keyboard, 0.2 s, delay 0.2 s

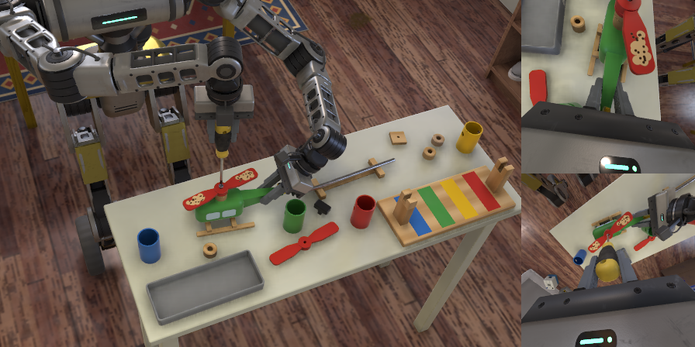R -11 1011 863, 0 100 0, 100 0 10, 33. L 90 1244 886, -63 77 -15, -24 0 97, 21. Base. Camera 1308, 5 79 61, 100 -7 0

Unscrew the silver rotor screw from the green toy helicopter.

R> r1 e22 x10 L> x21
